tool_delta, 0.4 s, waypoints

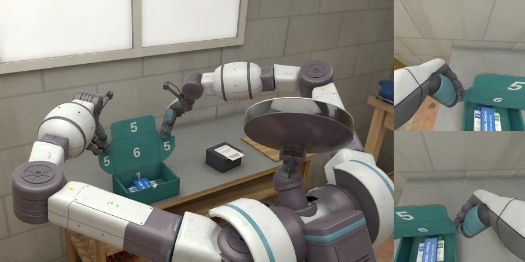R -89 774 1499, -31 87 -38, -16 35 92, 0, tips 20 46 153, 29 63 155, 6 66 154. L -305 773 1359, 47 87 14, 79 -34 -51, 0, tips 20 -47 152, 28 -64 154, 6 -67 154. Base. Camera 1784, 2 45 89, 100 -5 0

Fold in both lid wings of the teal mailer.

R501481509482518546500t504523491i500485493m500493497 L500518509517518454500t503480492i500514494m501507497 B500500500
